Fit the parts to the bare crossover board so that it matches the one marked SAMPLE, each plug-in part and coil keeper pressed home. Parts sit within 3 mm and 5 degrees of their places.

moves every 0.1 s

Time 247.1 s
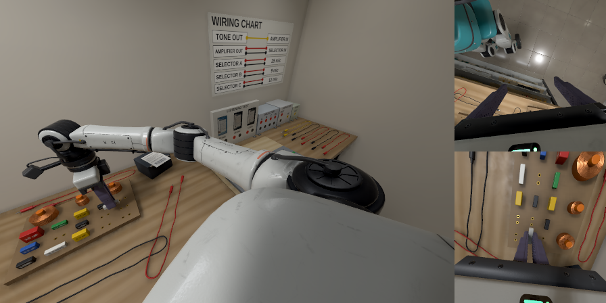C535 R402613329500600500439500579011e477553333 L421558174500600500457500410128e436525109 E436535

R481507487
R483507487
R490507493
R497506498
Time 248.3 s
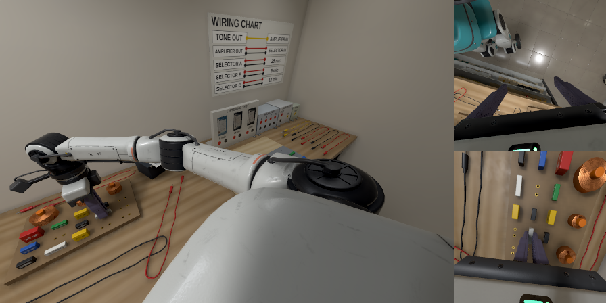C535 R396619324500600500439500579011e471554326 L421558174500600500457500410128e436525109 E436535

hold
R501509501
R501514501
R501518501
R501521501
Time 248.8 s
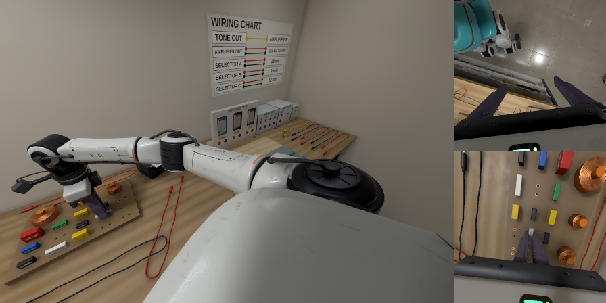C535 R395620324499600500439499579011e471555326 L421558174500600500457500410128e435525109 E436535

R501518501
hold
hold
R501509501
R501500501
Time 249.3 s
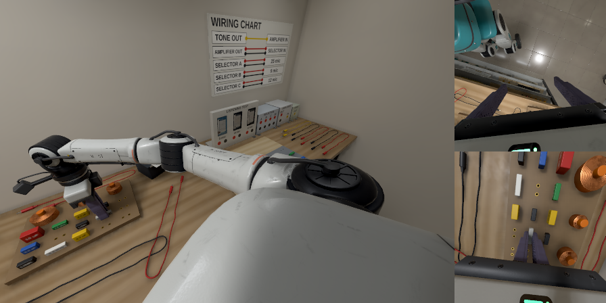C535 R395620324499600500439500579011e471555326 L421558174500600500457500410128e435525109 E436535

R501498501
hold
hold
hold
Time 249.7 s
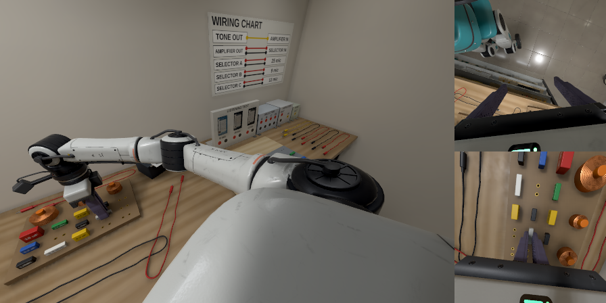C535 R396620324499600500439500579011e472555326 L421558174500600500457500410128e436525109 E436535

R500498500501500499510
R500498500501500499509
hold
R501498501500500500500
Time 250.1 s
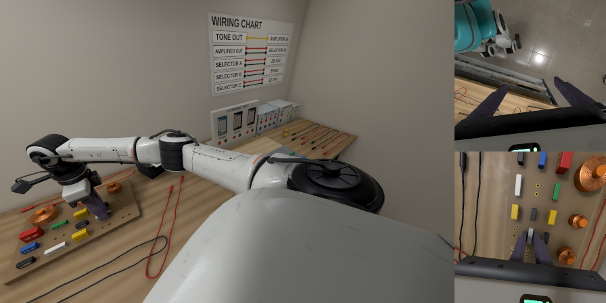C535 R396620324500600500439500579021e471555326 L421558174500600500457500410128e436525109 E436535

R501500500
hold
hold
hold
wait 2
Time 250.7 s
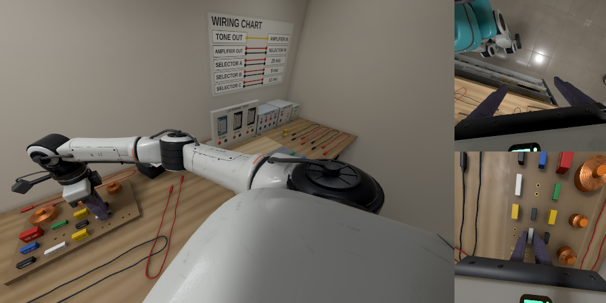C535 R396620324500600500439500579020e471555326 L421558174500600500457500410128e436525109 E436535

R500494500
R501486500
R507477503
R516473506500500500507
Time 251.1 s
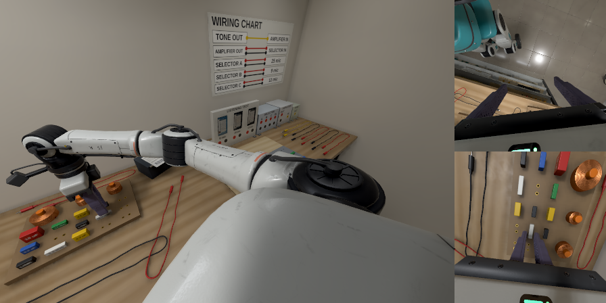C535 R398612325500600500439500579020e472552328 L421558174500600500457500410128e436525109 E436535

R531476512
R544485517
R549493519
R550498518
